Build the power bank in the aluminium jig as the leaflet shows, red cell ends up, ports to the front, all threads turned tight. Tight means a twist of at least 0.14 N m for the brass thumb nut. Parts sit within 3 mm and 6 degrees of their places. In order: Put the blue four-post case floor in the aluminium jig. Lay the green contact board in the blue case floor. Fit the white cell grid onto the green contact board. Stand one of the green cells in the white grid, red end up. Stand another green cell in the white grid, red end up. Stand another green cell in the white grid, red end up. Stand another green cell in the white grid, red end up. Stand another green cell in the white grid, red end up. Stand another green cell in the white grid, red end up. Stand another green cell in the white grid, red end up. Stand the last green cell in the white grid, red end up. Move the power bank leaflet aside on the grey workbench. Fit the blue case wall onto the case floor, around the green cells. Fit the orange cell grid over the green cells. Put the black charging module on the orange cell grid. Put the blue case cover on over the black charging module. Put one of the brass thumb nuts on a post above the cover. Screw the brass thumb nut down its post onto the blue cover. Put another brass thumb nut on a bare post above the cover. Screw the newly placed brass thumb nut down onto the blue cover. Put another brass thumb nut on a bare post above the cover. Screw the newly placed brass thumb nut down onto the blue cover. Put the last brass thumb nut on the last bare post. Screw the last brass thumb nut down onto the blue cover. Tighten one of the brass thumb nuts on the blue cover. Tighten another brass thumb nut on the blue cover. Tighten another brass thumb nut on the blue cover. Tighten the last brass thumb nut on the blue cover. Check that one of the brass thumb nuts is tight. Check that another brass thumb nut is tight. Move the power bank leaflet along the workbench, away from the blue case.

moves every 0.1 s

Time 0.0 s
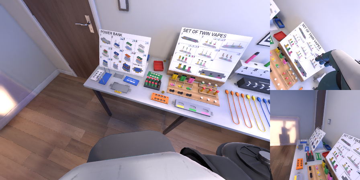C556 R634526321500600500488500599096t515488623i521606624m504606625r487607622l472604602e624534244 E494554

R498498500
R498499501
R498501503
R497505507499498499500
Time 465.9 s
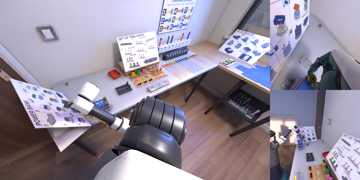C548 R428636342500600501429500571003t508533626i526557625m506544569r490542561l478541556e505632296 E431547

Rt512514495i494488494
Rt510515494i494487494
Rt509516494
Rt507517494
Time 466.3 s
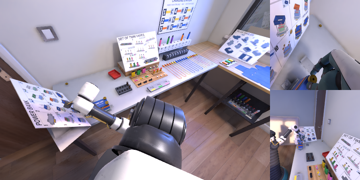C548 R428636342500600501429500571006t517531625i518560625m506544569r490542561l478541556e505632296 E431547

Rt500500499i498501500
Rt498497500i498504500
Rt498495500i498506500
Rt497496500i501504500
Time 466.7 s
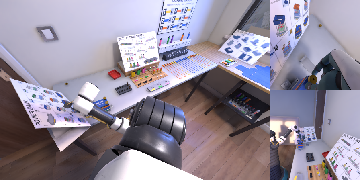C548 R428636342500600501429500571011t518529625i515564625m506544569r490542561l478541556e505632296 E431547

Rt492498500i507502500
Rt487503500i512497500
Rt485507500i513494500
Rt491508500i509492500
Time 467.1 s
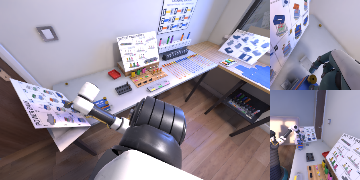C548 R428636342500600501429500571010t506529625i527563625m506544569r490542561l478541556e505632296 E431547

Rt500510499i501490498
Rt509513498i494487496
Rt512515497i492485495
Rt513510499i494491497
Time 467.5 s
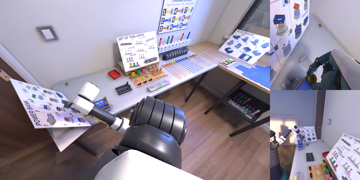C548 R428636342500600501430500571000t504535625i528554624m506544569r490542561l478541556e505632296 E431547

Rt513510498
Ri494491496
Rt511512496i494491495
Rt511514495
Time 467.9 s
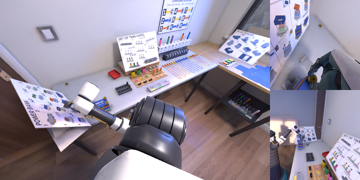C548 R428636342500600501429500571003t509532626i525556625m506544569r490542561l478541556e505632296 E431547

Rt510515495i495489495
Rt509516494i496488495
hold
Ri499487495
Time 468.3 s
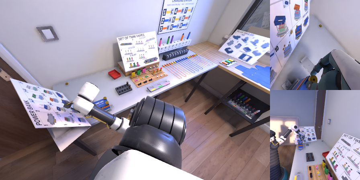C548 R428636342500600501429500571005t519532625i518559625m506544569r490542561l478541556e505632296 E431547

Rt498498500i497503500
Rt497494500i498506500
Ri499506500
Rt493496500i504504500
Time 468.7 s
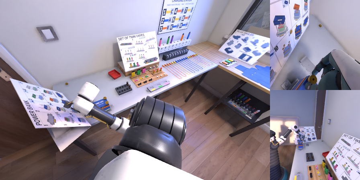C548 R428636342500600501429499571012t518528625i515564625m506544569r490542561l478541556e505632296 E431547

Rt488501500i510500500
Rt485505500i513496500
Rt488507500i512494500
Rt496509500i504492500
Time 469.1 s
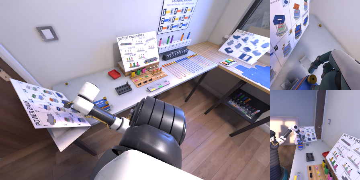C548 R428636342500600501429500571008t503530625i529562625m506544569r490542561l478541556e505632296 E431547

Rt506512499i497488498
Rt512515498i492485496
Rt514510498
hold
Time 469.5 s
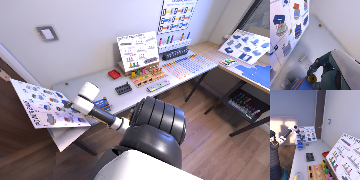C548 R428636342500600501429500571000t504535625i527555625m506544569r490542561l478541556e504632296 E431547

Rt513510498i494490496
Rt512511497i494490495
Rt512513496i494489494
Rt512514495i495489494
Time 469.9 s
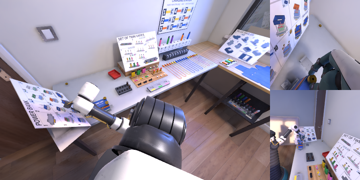C548 R428636342500600501429500571004t509532625i523558625m506544569r490542561l478541556e505632296 E431547

Rt512515495
Rt511516495i497487495
Ri498486495
Rt504500499i496501500
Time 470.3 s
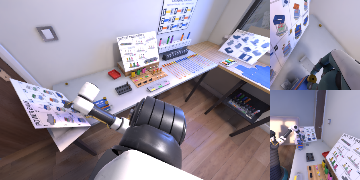C548 R428636342500600501429500571007t515531625i518561625m506544569r490542561l478541556e505632296 E431547

Rt502497500i497504500
Rt501496500i498505500
Rt498497500i502504500
Rt492499500i508501500
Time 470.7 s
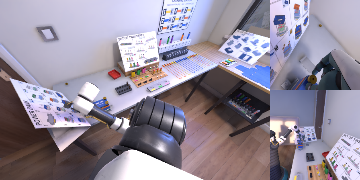C548 R428636342500600501429500571013t517527625i516565625m506544569r490542561l478541556e505632296 E431547

R500499499t487503500i513497500
Rt486507500i513494500
Rt492508499i507492499
Rt502511499i499490498
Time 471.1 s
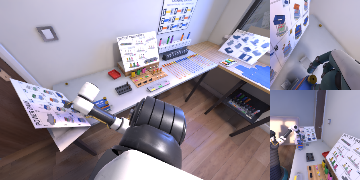C548 R428636342500600501429500571008t503531625i530562626m506544569r490542561l478541556e504632296 E431547

Rt510514498i493486496
Rt512514497i492486495
Rt513509499i494490497
Rt513509498i495490496
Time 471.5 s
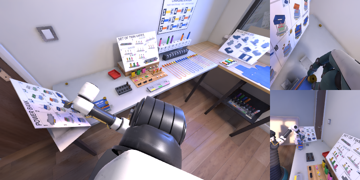C548 R428636342500600501429500571000t504535625i526556625m506544569r490542561l478541556e504632296 E431547

Rt513510498
Rt513512497i495489495
Rt513513496i494489495
Rt513514495i494488494
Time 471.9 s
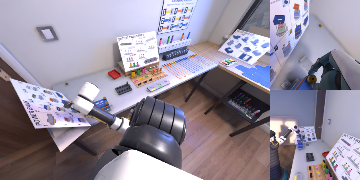C548 R428636342500600501429500571003t507533625i524557625m506544569r490542561l478541556e504632296 E431547

Rt513515494
Ri497486494
hold
Rt503499500i497503500
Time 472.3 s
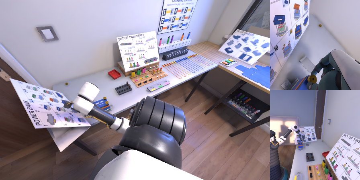C548 R428636342500600501429500571007t516531625i516561625m506544569r490542561l478541556e505632296 E431547

Rt501496500i499505500
Rt499496500i501505500
Rt494498500i506502500
Rt488501500i511499500
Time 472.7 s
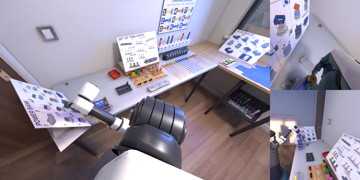C548 R428636342500600501429500571013t516527625i517566625m506544569r490542561l478541556e505632296 E431547

Rt485505500i513495500
Rt490507500i510493500
Rt498510500i502491499
Rt507513499i495487497
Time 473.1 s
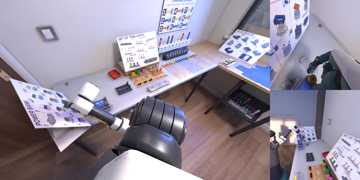C548 R428636342500600501429500571003t502533625i530559625m506544569r490542561l478541556e505632296 E431547

Rt512515497i492485495
Rt513510498i494490496
Rt513510498
Ri495490496
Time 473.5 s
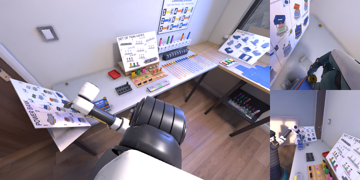C548 R428636342500600501429500571001t505534625i527556625m506544569r490542561l478541556e504632296 E431547

Rt512512496i494490495
Rt512513496
Rt512515495i495488495
Ri496487495
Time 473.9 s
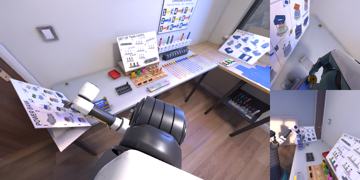C548 R428636342500600501429500571006t513531626i522559625m506544569r490542561l478541556e505632296 E431547

Rt508517494i496487495
hold
Rt501499499i497502500
Rt498495500i498505500
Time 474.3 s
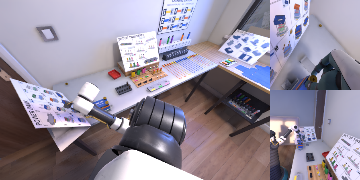C548 R428636342500600501429500571006t520531625i516561625m506544569r490542561l478541556e505632296 E431547

Rt497495500i499506500
Rt494497500i503504500
Rt489500500i509500500
Rt486504500i513496500
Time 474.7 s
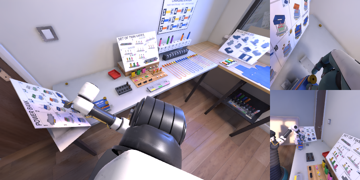C548 R428636342500600501429500571013t515527625i517566625m506544569r490542561l478541556e505632296 E431547

Rt487507500i512493500
Rt495508499i506492499
Rt504511499i498489498
Rt511514498i493486496
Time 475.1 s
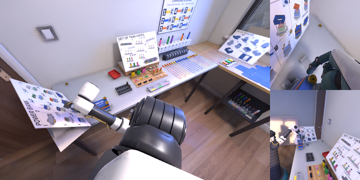C548 R428636342500600501429500571003t502533625i530558625m506544569r490542561l478541556e505632296 E431547

Rt514511499i493489496
hold
Rt513511498i495491496
Rt512512496i495491495
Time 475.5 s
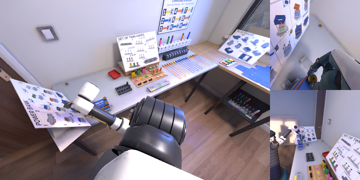C548 R428636342500600501429500571002t508533626i526555625m506544569r490542561l478541556e504632296 E431547

Ri495490495
Rt510514495i494490495
Rt509515494
Rt508516494i496488495
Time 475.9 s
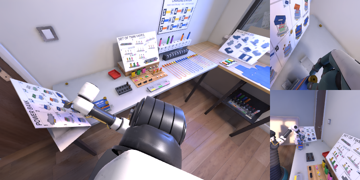C548 R428636342500600501429500571005t516531625i520558625m506544569r490542561l478541556e505632296 E431547

Ri498487495
Rt499499500i497502500
Rt498496500i498505500
Rt498494500i499506500
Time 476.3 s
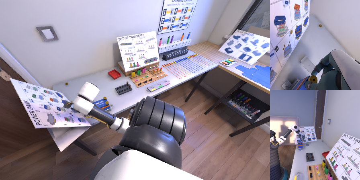C548 R428636342500600501429500571008t520530625i516561625m506544569r490542561l478541556e505632296 E431547

Rt496496500i501505500
Rt491499500i506502500
Rt487503500i512498500
Rt486506500i514494500
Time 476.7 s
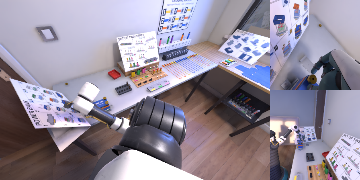C548 R428636342500600501429500571013t513527625i519565625m506544569r490542561l478541556e504632296 E431547

Rt491508500i509493500
Rt500510500i501490499
Rt508513498i493487496
Rt512515497i492485495
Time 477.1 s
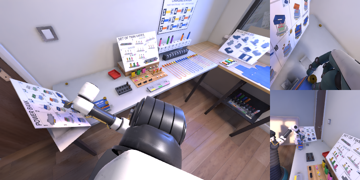C548 R428636342500600501429500571001t503534625i529556625m506544569r490542561l478541556e505632296 E431547

Rt513510499i494491497
Rt514510499
Rt514510498i495491496
Rt513512496i495490495
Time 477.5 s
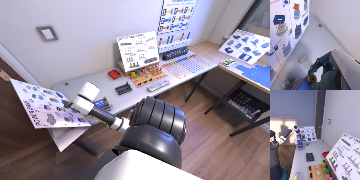C548 R428636342500600501429499571002t506533626i526556625m506544569r490542561l478541556e504632296 E431547

Rt512514495i494489494
Rt512515495
Rt511516495i495487495
Rt510517494
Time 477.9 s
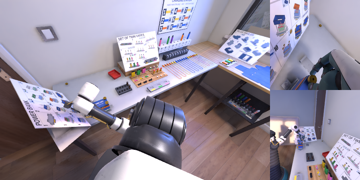C548 R428636342500600501429500571006t513531625i519560625m506544569r490542561l478541556e505632296 E431547

Ri499486495
Rt503499499i499502500
Rt501496500i499505500
Rt500496500i500505500
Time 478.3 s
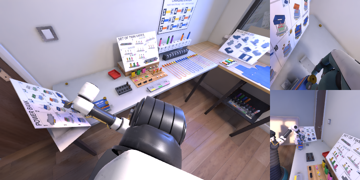C548 R428636342500600501429499571010t517529625i516563625m506544569r490542561l478541556e504632296 E431547

Rt495497500i504503500
Rt489500500i510499500
Rt485505500i513495500
Rt488507500i512493500
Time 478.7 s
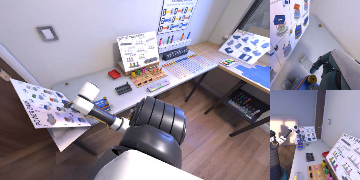C548 R428636342500600501429500571013t510527625i523565626m506544569r490542561l478541556e505632296 E431547

Rt497509499i504492499
Rt506512499i496488497
Rt512515498i492485495
Rt514510499i494489496
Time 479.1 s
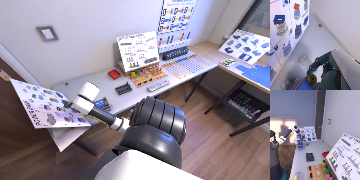C548 R428636342500600501429500571000t504535625i528555625m506544569r490542561l478541556e505632296 E431547

hold
Rt513510498i494490496
Rt513511497
Rt513512496i493490495
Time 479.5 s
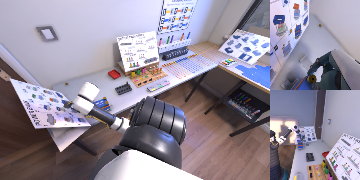C548 R428636342500600501429500571002t506533625i526556625m506544569r490542561l478541556e504632296 E431547

Rt513514495
Rt513515495i494488494
Rt512516495
Ri497486495
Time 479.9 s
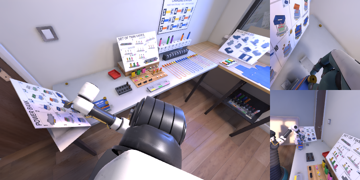C548 R428636342500600501429500571007t513531625i519560625m506544569r490542561l478541556e505632296 E431547

Rt505500500i497501500
Rt502497499i498503500
Rt500495499i499505499
Rt497497499i502503499
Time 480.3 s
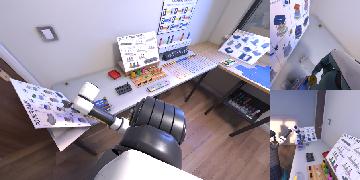C548 R428636342500600501429500571011t518528625i515564625m506544569r490542561l478541556e505632296 E431547

Rt491499500i508501500
Rt486504500i512497500
Rt486507500i513494500
Rt493508500i507493500
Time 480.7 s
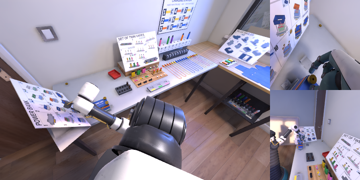C548 R428636342500600501429500571009t504530625i527562625m506544569r490542561l478541556e505632296 E431547

Rt502510500i499490499
R500499499t510514498i493486496
Rt512515497i492485495
Rt513510498i495490496
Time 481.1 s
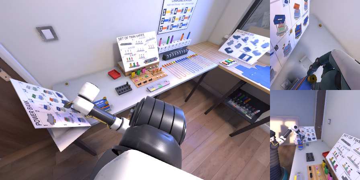C548 R428636342500600501429500571000t504535625i527555625m506544569r490542561l478541556e505632296 E431547

Rt513510498
Rt513511497i495490495
Ri494490495
Rt511514496i493490495
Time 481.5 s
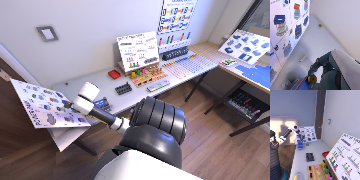C548 R428636342500600501429500571003t509532625i526556625m506544569r490542561l478541556e505632296 E431547

Rt511515495
Ri496488495
Rt507517494i498487495
hold
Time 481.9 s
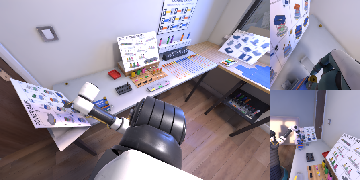C548 R428636342500600501429500571006t519531625i518559625m506544569r490542561l478541556e505632296 E431547

Rt499498499i497504500
Rt498494500i498506500
Rt496494500i500506500
Rt492497500i505503500
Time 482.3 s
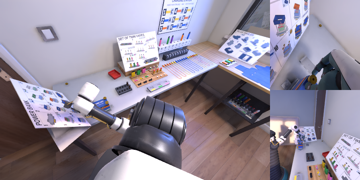C548 R428637342500600501429500571012t518527625i516564625m506544569r490542561l478541556e505632296 E431547

Rt487502500i511499500
Rt485506500i513495500
Rt489508500i510493500
Rt498509499i502491499
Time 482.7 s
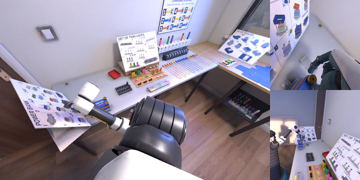C548 R428637342500600501429500571007t503531625i530561625m506544569r490542561l478541556e505632296 E431547

Rt507513499i495487497
Rt512515497i492485495
Rt514510499i494490497
Ri495491496
